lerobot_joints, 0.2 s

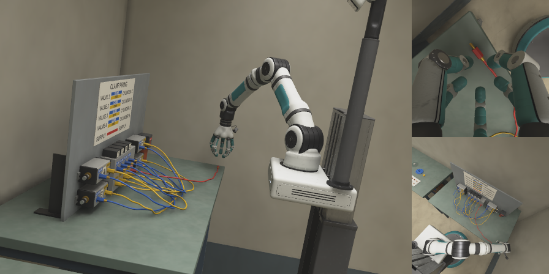R joints 58 41 86 -1 50 -149, 391 -529 86, 1 -5 -100, -3 100 -5, 45, tips 0 -30 146, 28 -10 147, 18 25 147, -18 24 147, -29 -9 147. Torso joints 702. Base. Camera 285 1620 565, 9 -98 -19, -98 -12 15
{"j1.pos": 57.6, "j2.pos": 41.1, "j3.pos": 85.6, "j4.pos": -1.2, "j5.pos": 50.2, "j6.pos": -148.8, "grip.pos": 28, "thumb_x.pos": 0.0, "thumb_y.pos": -30.3, "thumb_z.pos": 146.5, "index_x.pos": 28.2, "index_y.pos": -9.7, "index_z.pos": 146.5, "middle_x.pos": 17.8, "middle_y.pos": 24.7, "middle_z.pos": 146.7, "ring_x.pos": -17.8, "ring_y.pos": 24.3, "ring_z.pos": 146.6, "little_x.pos": -28.9, "little_y.pos": -9.1, "little_z.pos": 146.6, "t1.pos": 701.8, "forward.pos": 0.0, "left.pos": 0.0, "turn_left.pos": 0.0}

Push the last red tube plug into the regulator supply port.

{"j1.pos": 57.6, "j2.pos": 43.1, "j3.pos": 84.8, "j4.pos": -2.2, "j5.pos": 49.8, "j6.pos": -147.9, "grip.pos": 29, "thumb_x.pos": 0.0, "thumb_y.pos": -30.9, "thumb_z.pos": 146.5, "index_x.pos": 28.3, "index_y.pos": -10.1, "index_z.pos": 146.3, "middle_x.pos": 17.7, "middle_y.pos": 24.6, "middle_z.pos": 146.7, "ring_x.pos": -17.5, "ring_y.pos": 24.0, "ring_z.pos": 146.3, "little_x.pos": -29.6, "little_y.pos": -9.9, "little_z.pos": 146.6, "t1.pos": 701.9, "forward.pos": 0.2, "left.pos": 0.0, "turn_left.pos": 0.0}
